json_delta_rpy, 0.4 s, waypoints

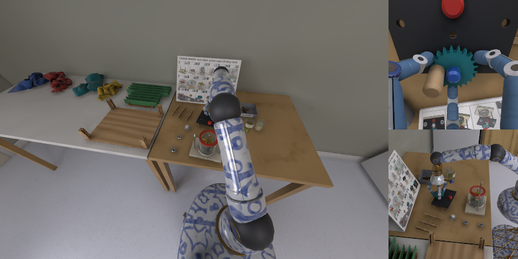R 627 103 55, -3 2 -100, 72 69 -1, 63, tips 0 -39 146, 36 21 146, -33 18 146. Base. Camera 17 160 624, 63 7 -77, 11 -99 0

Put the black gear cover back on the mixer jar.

{"arm": {"position": {"x": -0.7, "y": -0.5, "z": 4.8}, "rotation": {"roll": -0.2, "pitch": 0.0, "yaw": 0.0}, "grip": 0.34, "thumb": {"thumb_x": 0.0, "thumb_y": 13.6, "thumb_z": -3.2}, "index": {"index_x": -21.1, "index_y": -12.9, "index_z": -7.0}, "middle": {"middle_x": 19.9, "middle_y": -6.1, "middle_z": -6.0}}, "base": {"forward": 0.2, "left": -0.4, "turn_left": 0.0}}
